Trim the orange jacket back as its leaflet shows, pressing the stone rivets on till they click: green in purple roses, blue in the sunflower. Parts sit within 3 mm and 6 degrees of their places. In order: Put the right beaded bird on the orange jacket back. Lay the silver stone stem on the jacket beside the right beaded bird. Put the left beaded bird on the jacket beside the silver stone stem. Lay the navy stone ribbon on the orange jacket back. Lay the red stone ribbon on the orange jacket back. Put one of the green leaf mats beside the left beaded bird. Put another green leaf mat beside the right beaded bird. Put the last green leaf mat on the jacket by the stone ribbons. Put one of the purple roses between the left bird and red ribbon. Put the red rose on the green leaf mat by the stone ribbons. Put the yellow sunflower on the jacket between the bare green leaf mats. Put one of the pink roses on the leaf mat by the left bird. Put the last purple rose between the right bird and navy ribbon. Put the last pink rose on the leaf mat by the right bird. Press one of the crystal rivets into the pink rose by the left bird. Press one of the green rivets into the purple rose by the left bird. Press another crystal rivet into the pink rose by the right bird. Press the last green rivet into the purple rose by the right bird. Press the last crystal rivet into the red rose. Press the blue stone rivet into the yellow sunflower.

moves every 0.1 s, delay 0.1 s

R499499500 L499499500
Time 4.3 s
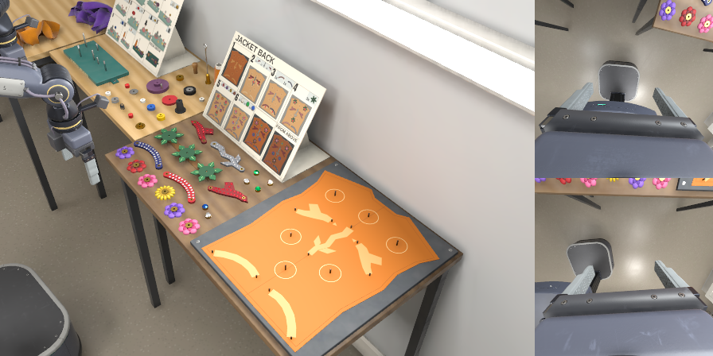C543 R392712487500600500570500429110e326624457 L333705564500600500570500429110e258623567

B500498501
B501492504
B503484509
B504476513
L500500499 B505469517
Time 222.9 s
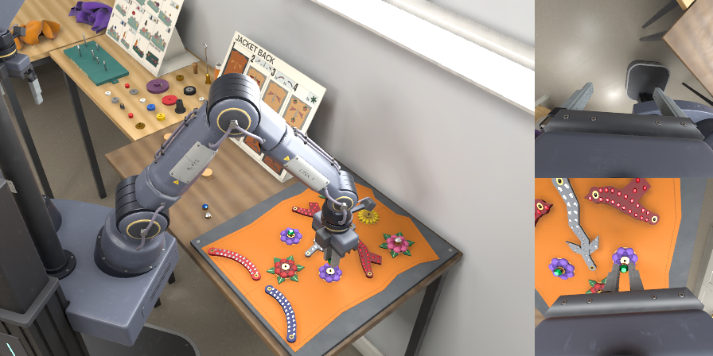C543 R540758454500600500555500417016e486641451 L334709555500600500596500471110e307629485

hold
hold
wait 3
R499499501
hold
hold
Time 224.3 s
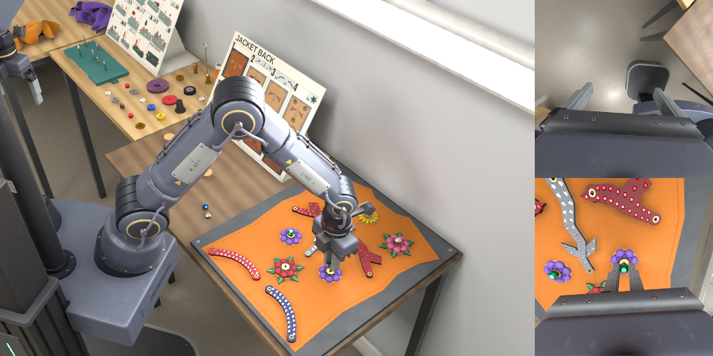C543 R540761454500600500555500417016e488643451 L334709555500600500596500471110e307629485

R500505499
R500504499
R499504500
hold
R499502500
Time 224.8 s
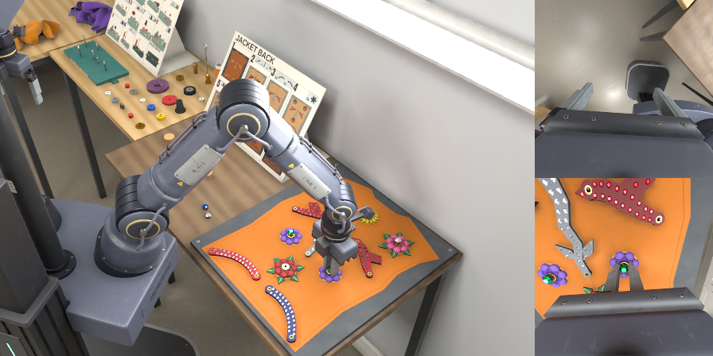C543 R540764454500600500555500417016e490645452 L334709555500600500596500471110e307629485

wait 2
R499504499
R499507499
R499509500
R499510500
R499510500
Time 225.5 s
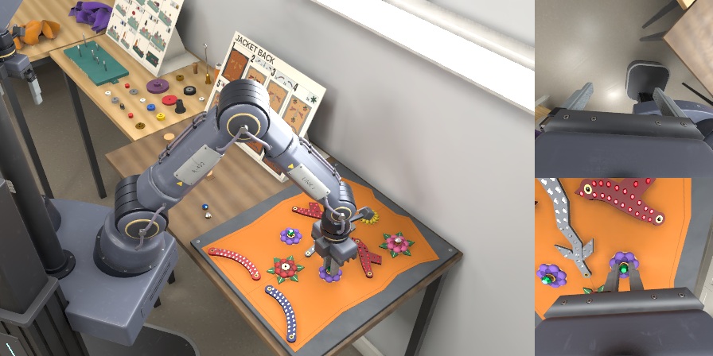C543 R540765454501600500556500417016e491645452 L334709555500600500596500471110e307629485

hold
hold
hold
R499503500
R499500500
R499498500
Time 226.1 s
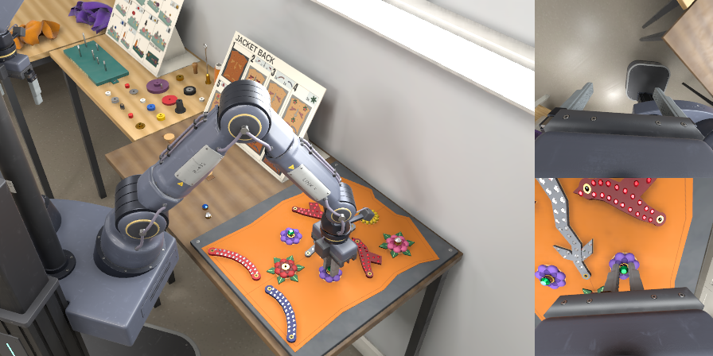C543 R540765454500600500556500417016e491645452 L334709555500600500596500471110e307629485

R499497500
hold
hold
R499497500500500500511
hold
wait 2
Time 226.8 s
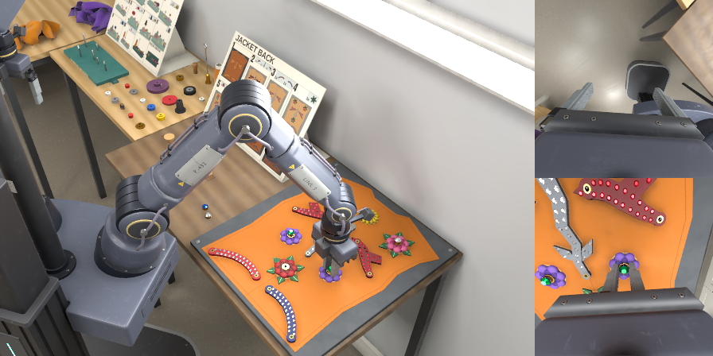C543 R540765454500600500556500417025e491645452 L335709555500600500596500471110e307629485

hold
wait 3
R499495499
R499489499
R496482502500499500500
R490478505500498500500
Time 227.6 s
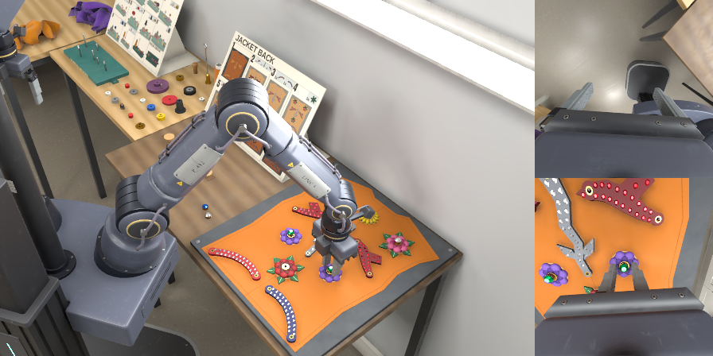C543 R539762454500600500556500417027e488643451 L334709555500600500596500471110e307629485

R480478512500495500500
R470482518500492500500
R462489523500490500500
R458495526500489501500
R458499527500489501500
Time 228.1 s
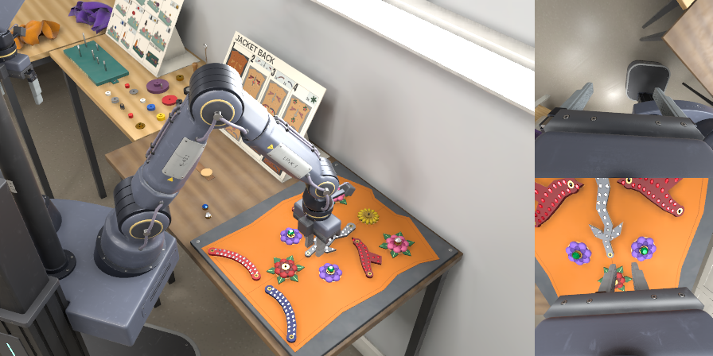C543 R527753462501600500565500424027e477635450 L334709555500600500596500471110e307629485

R458500526500489500500
R458499526501489500500
R457499526501488500500
R458500526500489500500
R457500527500489501500
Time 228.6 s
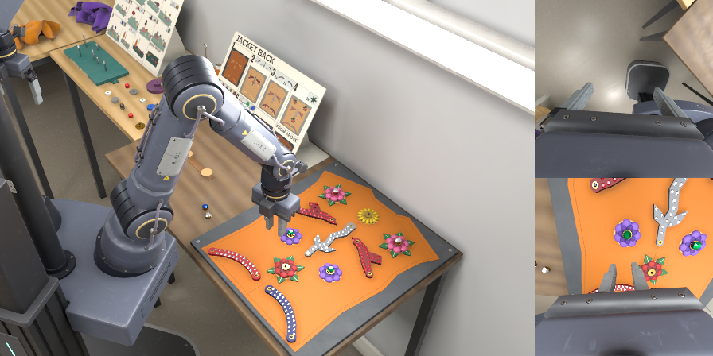C543 R502753478501600500581499441027e467630448 L334709555500600500596500471110e307629485

R457500527500489501500
R458501526500489500500
R458504525500488500500
R458508526501488501500
R459514525501489501500
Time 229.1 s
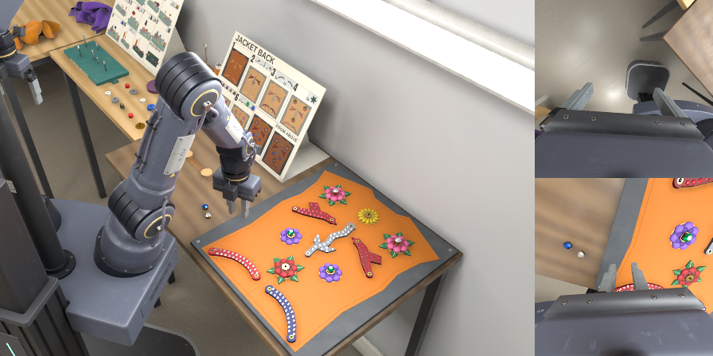C543 R478754493501600500592499461027e469631453 L334709555500600500596500471110e307629485

R461518524500490501500e518511536
R467518520500492501500e516512537
R477515514501495500500
R487510507501497500500
R495505502
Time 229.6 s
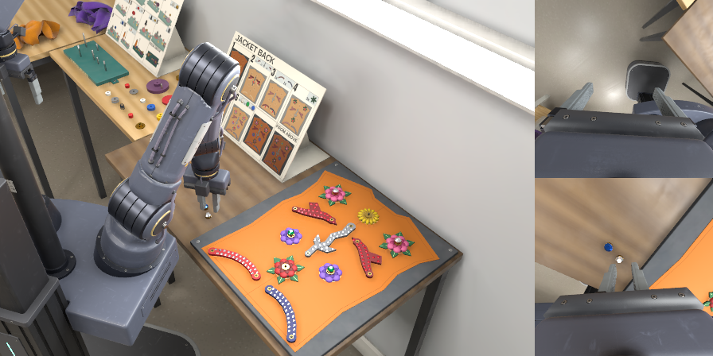C543 R461763504500600500597500475027e475636470 L334709556500600500596500471110e307629485

R499502500
hold
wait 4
R500500499
hold
hold
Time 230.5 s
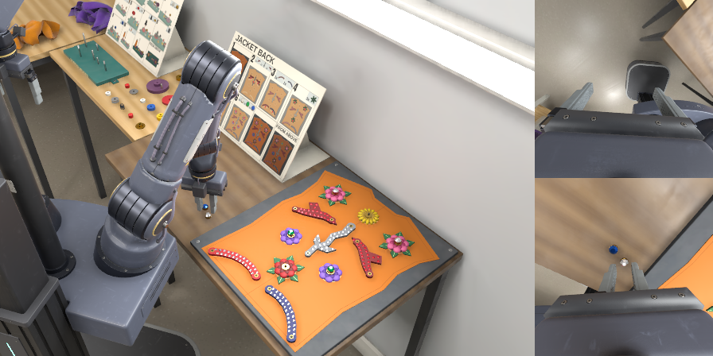C543 R461764505500600500597500475027e475636471 L334709555500600500596500471110e307629485

hold
R501504499500499500500
R501508499
R500510499
R500510499
R500508499
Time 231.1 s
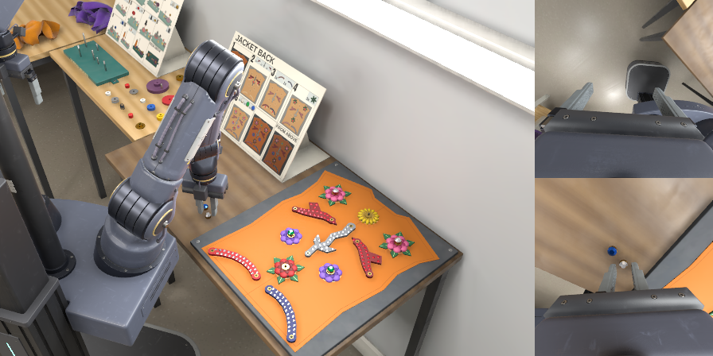C543 R461768504500600500597500476027e476638476 L334709556500600500596500471110e307629485

R500505500
R500502499
hold
hold
R500499499500500500473
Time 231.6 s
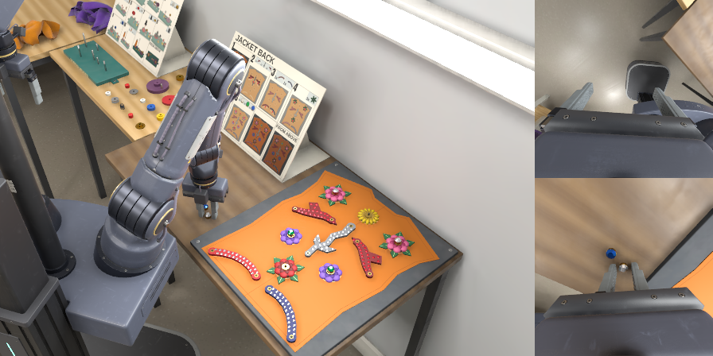C543 R461770504500600500597500476027e476639478 L334709556500600500596500471110e307629485

hold
hold
hold
hold
hold
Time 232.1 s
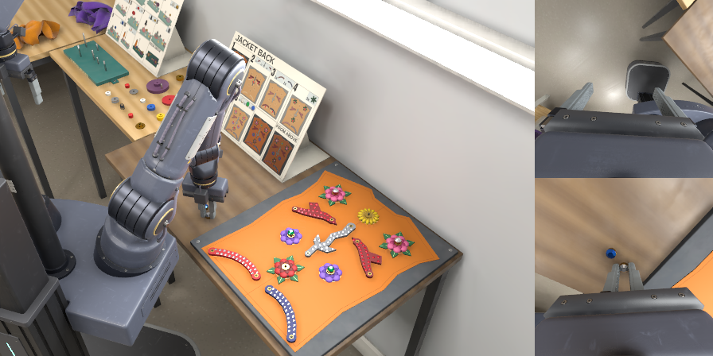C543 R461770504500600500597500476016e476639478 L334709556500600500596500471110e307629485

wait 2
R499492499
R500484499
R503476496
R507470492
R516470484
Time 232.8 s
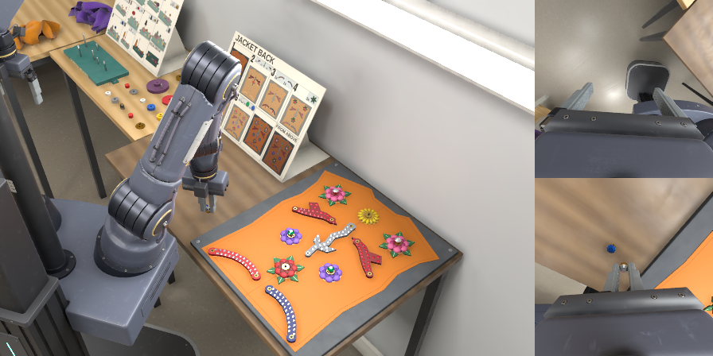C543 R462762504500600500597500476016e475636469 L334709555500600500596500471110e307629485

R525476476
R531485470
R534494467
R536498466
R536499465
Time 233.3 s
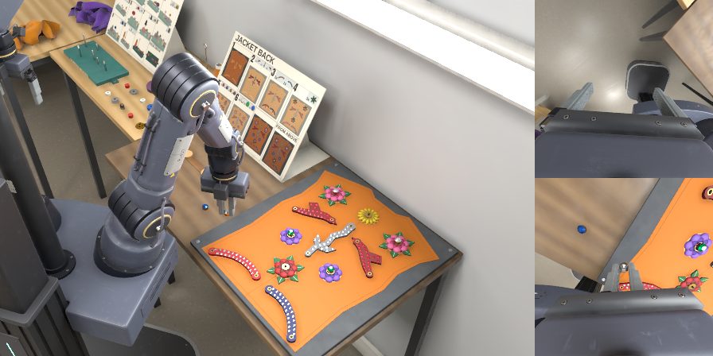C543 R477753489499600500597501476016e466630448 L334709555500600500596500471110e307629485

R536500466
R537500465
R536501466
R535503466
R535505467
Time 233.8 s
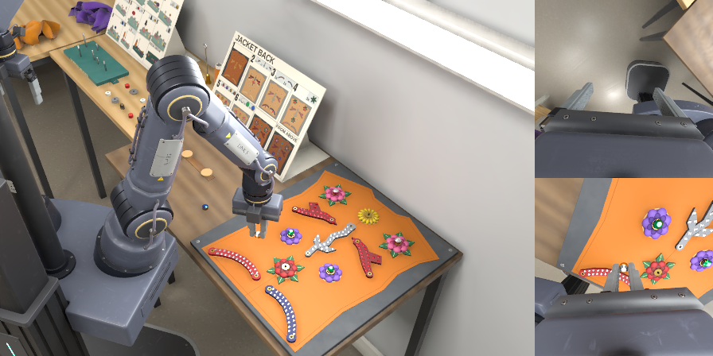C543 R499754469499600500597501476016e464629445 L334709555500600500596500471110e307629485

R534505469
R527505475
R519505481
R510504489
R504502495
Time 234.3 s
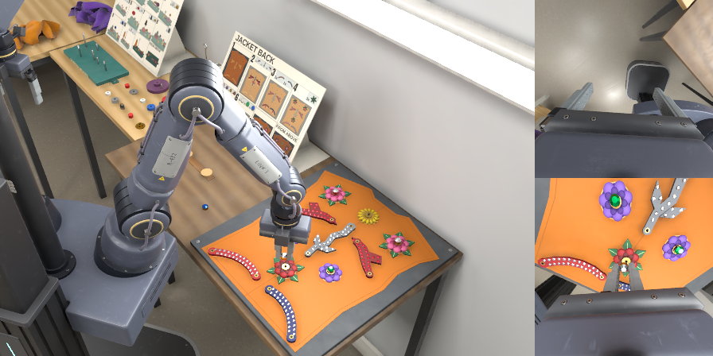C543 R512757457499600500597501476016e471632447 L334709555500600500596500471110e307629485

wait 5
R499499500
hold
hold
hold
R499505500
